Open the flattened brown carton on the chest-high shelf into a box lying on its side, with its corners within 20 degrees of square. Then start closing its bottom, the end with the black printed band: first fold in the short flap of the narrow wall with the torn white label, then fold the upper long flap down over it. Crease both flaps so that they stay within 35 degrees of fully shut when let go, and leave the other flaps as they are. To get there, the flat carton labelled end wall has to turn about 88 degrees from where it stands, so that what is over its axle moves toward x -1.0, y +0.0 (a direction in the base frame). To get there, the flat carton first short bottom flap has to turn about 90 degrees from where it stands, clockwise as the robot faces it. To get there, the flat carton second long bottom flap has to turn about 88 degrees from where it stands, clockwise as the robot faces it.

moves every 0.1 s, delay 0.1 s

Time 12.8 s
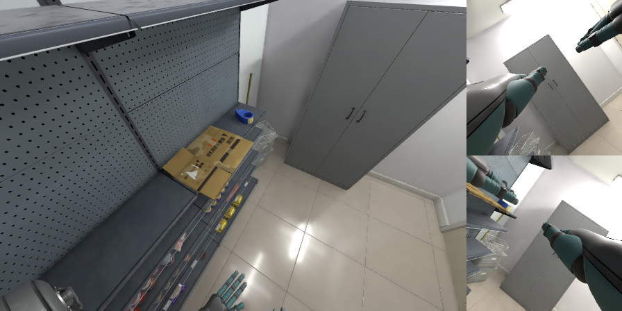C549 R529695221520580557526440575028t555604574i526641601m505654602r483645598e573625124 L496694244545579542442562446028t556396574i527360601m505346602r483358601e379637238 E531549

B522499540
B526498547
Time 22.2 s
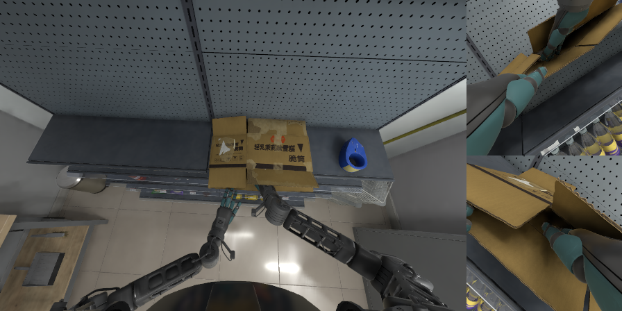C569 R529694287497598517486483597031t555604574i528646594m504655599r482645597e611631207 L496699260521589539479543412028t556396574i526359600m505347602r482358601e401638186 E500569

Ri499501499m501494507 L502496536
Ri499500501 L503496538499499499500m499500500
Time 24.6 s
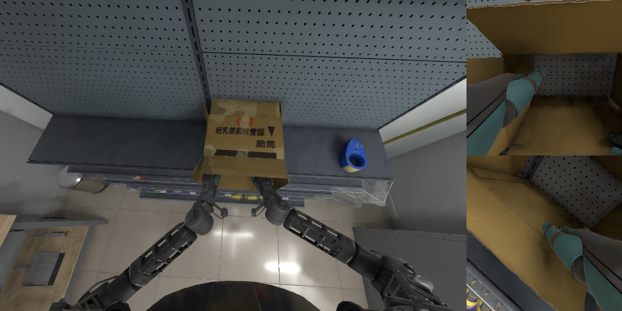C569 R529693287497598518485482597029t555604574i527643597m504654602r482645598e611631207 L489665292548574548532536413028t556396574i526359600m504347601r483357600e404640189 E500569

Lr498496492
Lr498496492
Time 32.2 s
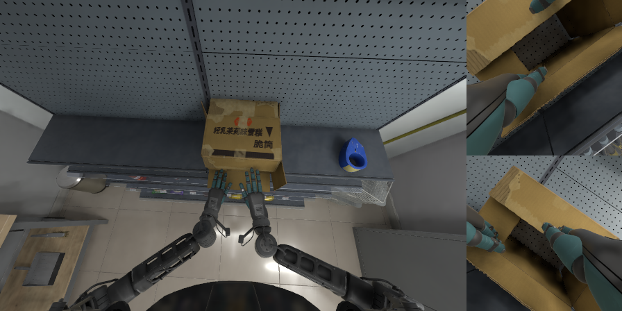C569 R516676276493579561491438578030t555604574i527643597m504654601r482645597e605634191 L484693275507592538483539409028t556396574i526360601m504346601r483358601e401638187 E500569

R499495489m500499501 L498500491502501500500
R499494489 L498501490503501500500e495496495
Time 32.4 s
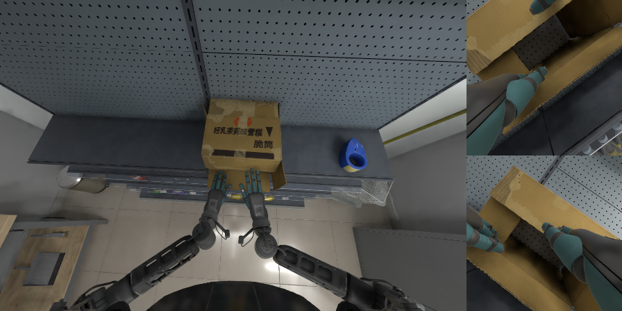C569 R516675274493579561491439578029t555604574i527643597m504653603r482645597e605634190 L484693274507592539483540410028t556396574i526360601m504346602r483358601e400637186 E500569

R500495490 L499501490505501499500e495496495
R500496492 L497501490506501500500
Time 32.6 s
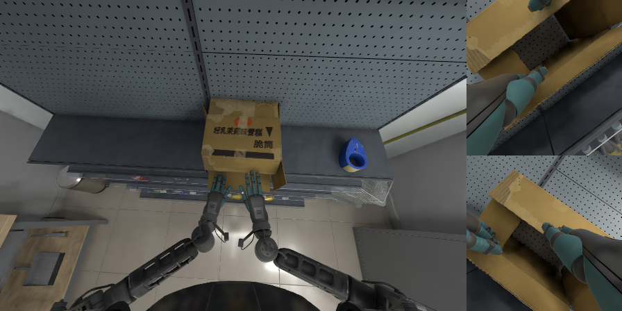C569 R516674272493579561492439579029t555604574i527643597m504653603r482645597e605633189 L483693272507591542482542411028t556396574i526360601m504347602r483358601e399636185 E500569

R499496493 L497502488507501500500
R499495494 L497502488508501500500
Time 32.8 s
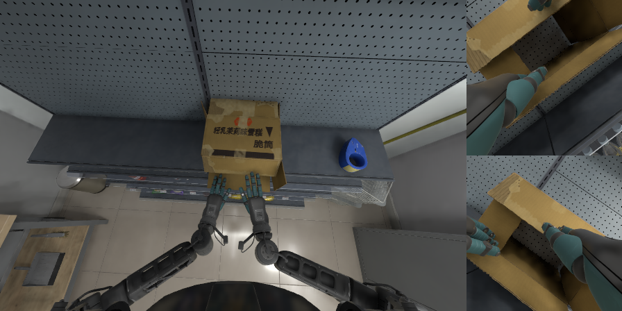C569 R516673270493579561492439579029t555604574i527643597m504653602r482645597e606633188 L483693269508588547482547414028t556396574i526360601m504347602r483358601e398635183 E500569

R499496495 L497502488509502500500
R500497496 L498502490507502500500
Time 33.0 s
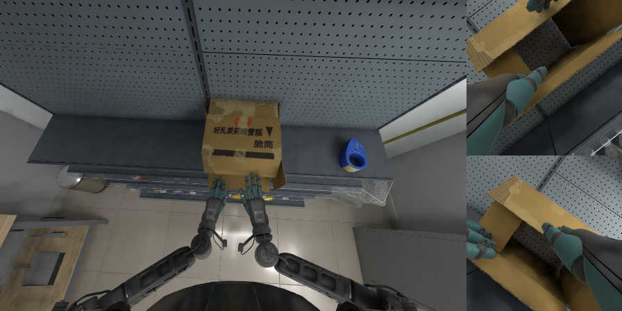C569 R516672269493579561492439579029t555604574i527643597m504653602r482645597e606632188 L482693267508586551481552416028t556396574i526360601m504347602r483358601e397634182 E500569

L499501494504501500500
hold
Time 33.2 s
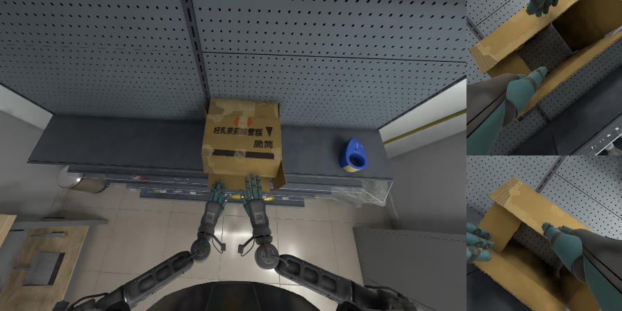C569 R516672268493579561492439579029t555604574i527643597m504653602r482645597e606632187 L482694265509583555480555419028t556396574i526360601m504347602r483358601e396634182 E500569

hold
R501503488502500500500 L499499492502501500500
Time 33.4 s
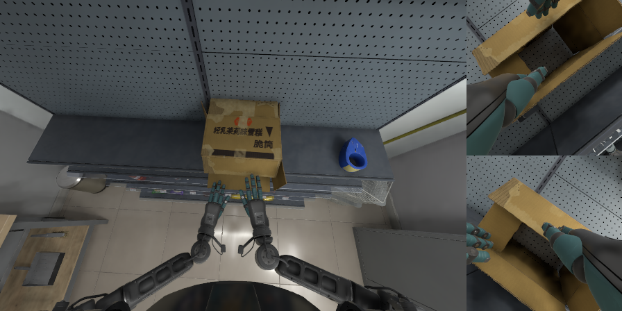C569 R516671268493579561492439579029t555604574i527643597m504653602r482645597e606632187 L482694265509583555480556420028t556396574i526360601m504347602r483358601e396634181 E500569

R503507475503499500500 L498498483505501499500
R504511467504498501500 L497499477505502499500
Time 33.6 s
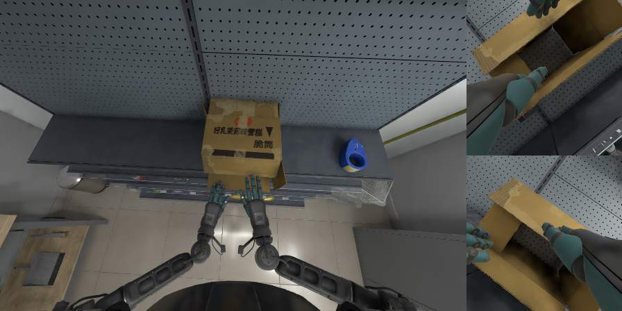C569 R516672265493578562491437577029t555604574i527643597m504653602r482645597e607631185 L482693264510582557479558421028t556396574i526360601m504347602r483358601e395632180 E500569

R504510469504498501500 L497499478506502499500
R503510469504498500500 L496498480506501500500
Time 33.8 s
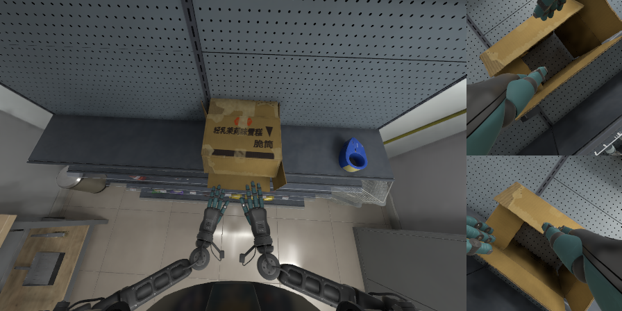C569 R517674259492576565491435575029t555604574i527643597m504653602r482645597e609629183 L481693259511579560479561423028t556396574i526360601m504347602r483358601e393631180 E500569

R503509471504499500500 L497498480505501500500
R502506481 L498499487503501500500
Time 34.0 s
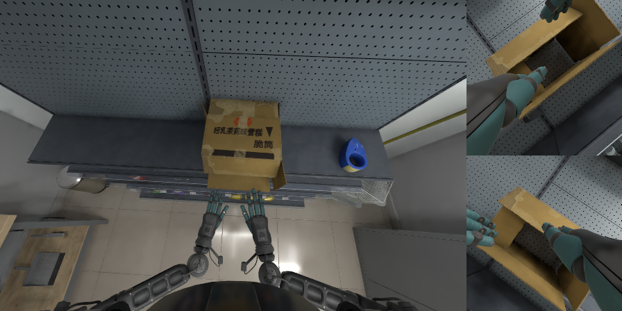C569 R517676252491574566490433573029t555604574i527643597m504653602r482645597e609628181 L480692255512577563479564426028t556396574i526360601m504347602r483358601e392630179 E500569

hold
hold
